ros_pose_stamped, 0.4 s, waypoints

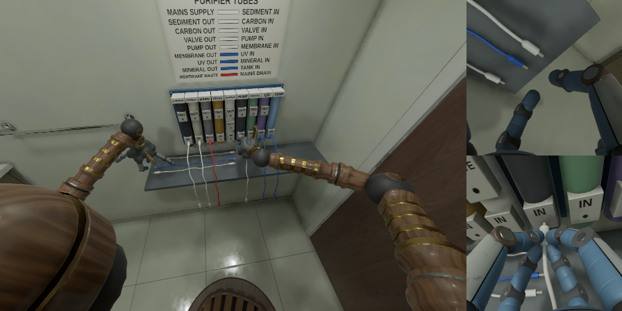R 834 159 994, 79 46 -39, -6 -59 -80, 7, tips 0 -14 179, 14 2 179, 0 13 179, -13 0 178. L 568 653 934, 10 24 -96, -93 -32 -18, 25, tips 0 22 178, 146 0 158, 0 -22 179, -146 0 158. Base. Head 15 44. Camera 115 24 1586, 69 19 -70, 26 -97 0
right_pose: {position: {x: 0.8342, y: 0.1589, z: 0.9944}, orientation: {x: -0.805, y: 0.223, z: -0.385, w: 0.393}}
right_gripper: {position: 0.0070}
right_thumb: {thumb_x: 0.0000, thumb_y: -0.0135, thumb_z: 0.1786}
right_index: {index_x: 0.0143, index_y: 0.0017, index_z: 0.1790}
right_middle: {middle_x: -0.0004, middle_y: 0.0131, middle_z: 0.1791}
right_ring: {ring_x: -0.0126, ring_y: 0.0004, ring_z: 0.1782}
left_pose: {position: {x: 0.5684, y: 0.6530, z: 0.9344}, orientation: {x: -0.813, y: 0.567, z: 0.028, w: 0.131}}
left_gripper: {position: 0.0250}
left_thumb: {thumb_x: 0.0000, thumb_y: 0.0223, thumb_z: 0.1783}
left_index: {index_x: 0.1459, index_y: -0.0002, index_z: 0.1576}
left_middle: {middle_x: -0.0001, middle_y: -0.0223, middle_z: 0.1790}
left_ring: {ring_x: -0.1456, ring_y: -0.0001, ring_z: 0.1577}
base: {forward: 0.0000, left: 0.0000, turn_left: 0.000}
head: {pan: 0.263, tilt: 0.766}

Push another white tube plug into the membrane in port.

right_pose: {position: {x: 0.8363, y: 0.1594, z: 0.9940}, orientation: {x: -0.805, y: 0.223, z: -0.385, w: 0.393}}
right_gripper: {position: 0.0000}
right_thumb: {thumb_x: 0.0000, thumb_y: 0.0062, thumb_z: 0.1659}
right_index: {index_x: -0.0155, index_y: 0.0004, index_z: 0.1582}
right_middle: {middle_x: -0.0001, middle_y: -0.0170, middle_z: 0.1581}
right_ring: {ring_x: 0.0154, ring_y: 0.0003, ring_z: 0.1583}
left_pose: {position: {x: 0.5749, y: 0.6489, z: 0.9035}, orientation: {x: -0.840, y: 0.543, z: -0.001, w: 0.003}}
left_gripper: {position: 0.0252}
left_index: {index_x: 0.1465, index_y: -0.0002, index_z: 0.1568}
left_middle: {middle_x: -0.0001, middle_y: -0.0223, middle_z: 0.1791}
left_ring: {ring_x: -0.1449, ring_y: -0.0002, ring_z: 0.1577}
base: {forward: -0.0002, left: -0.0001, turn_left: 0.000}
head: {pan: 0.261, tilt: 0.767}
